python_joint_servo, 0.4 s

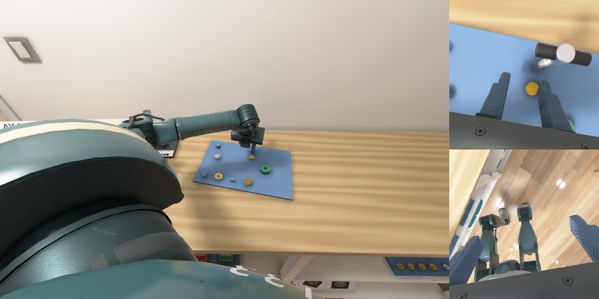R joints 135 46 -106 109 -55 97 -119, 372 -188 396, 0 0 -100, 0 -100 0, 110. L joints 42 56 -49 94 -139 77 62, 542 399 78, 40 23 -89, 52 -85 1, 36. Torso joints 401. Base. Head 46 42. Camera 87 60 556, 52 54 -67, 72 -69 0
right.servo_j([2.364, 0.806, -1.844, 1.910, -0.963, 1.695, -2.075])
right.gripper.move(0.110)
left.servo_j([0.740, 0.972, -0.850, 1.634, -2.419, 1.341, 1.090])
left.gripper.move(0.036)
torso.move(0.401)
base.move(0.000, 0.000, 0.000)
head.move(0.804, 0.732)

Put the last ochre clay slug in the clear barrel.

right.servo_j([2.363, 0.807, -1.845, 1.910, -0.963, 1.695, -2.076])
left.servo_j([0.737, 0.883, -0.883, 1.556, -2.486, 1.314, 1.119])
head.move(0.803, 0.732)
